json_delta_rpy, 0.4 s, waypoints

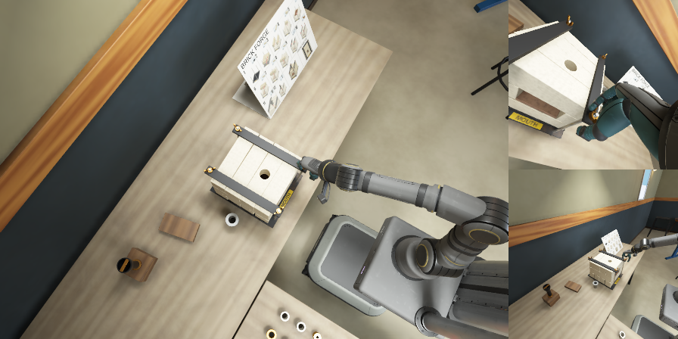R 517 -41 237, 0 0 -100, 97 -26 0, 22, tips 13 13 105, 13 60 105, 6 36 62. Base. Camera 523 282 1243, 14 -23 -96, -86 -51 0

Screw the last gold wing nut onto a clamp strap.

{"arm": {"position": {"x": -13.2, "y": -28.6, "z": -1.4}, "grip": 0.32, "thumb": {"thumb_x": -0.2, "thumb_y": -0.4, "thumb_z": -0.1}, "index": {"index_x": 0.0, "index_y": 7.5, "index_z": 1.3}, "middle": {"middle_x": 0.0, "middle_y": 0.1, "middle_z": -0.5}}, "base": {"forward": 0.0, "left": -0.1, "turn_left": 0.0}}
